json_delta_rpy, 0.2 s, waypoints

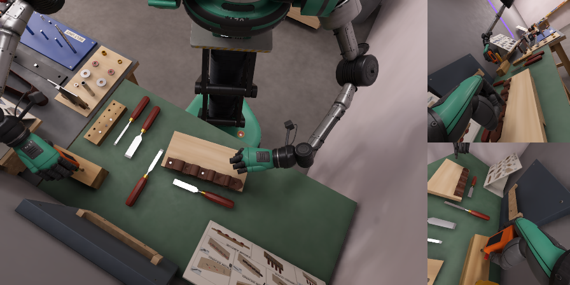R 493 -476 997, -2 2 -100, 66 75 0, 37, tips 16 23 124, 21 74 126, 4 75 126, -13 71 121, -28 70 109. L 439 34 924, 3 -50 -87, -5 87 -50, 0, tips 21 -44 81, 18 -48 124, 6 -44 74, -10 -40 66, -22 -39 60. Base. Camera 663 -55 1732, -33 2 -94, -5 100 4

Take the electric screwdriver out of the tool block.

{"right": {"position": {"x": -1.0, "y": 0.2, "z": 35.7}, "rotation": {"roll": -0.1, "pitch": 0.2, "yaw": 0.1}, "grip": 0.23, "thumb": {"thumb_x": -2.0, "thumb_y": 6.5, "thumb_z": -1.5}, "index": {"index_x": 0.0, "index_y": -7.0, "index_z": -1.5}, "middle": {"middle_x": 0.0, "middle_y": -6.1, "middle_z": -2.0}, "ring": {"ring_x": 0.4, "ring_y": -1.4, "ring_z": 0.0}, "little": {"little_x": 0.1, "little_y": -0.2, "little_z": 0.0}}, "left": {"position": {"x": -1.1, "y": 0.5, "z": 0.5}, "rotation": {"roll": 0.0, "pitch": -0.1, "yaw": 0.0}, "thumb": {"thumb_x": 0.0, "thumb_y": -0.1, "thumb_z": 0.1}, "index": {"index_x": -0.8, "index_y": -0.3, "index_z": -0.2}, "middle": {"middle_x": 0.0, "middle_y": 0.1, "middle_z": 0.0}, "ring": {"ring_x": 0.2, "ring_y": 0.3, "ring_z": 0.3}, "little": {"little_x": 0.2, "little_y": -0.2, "little_z": 0.4}}}
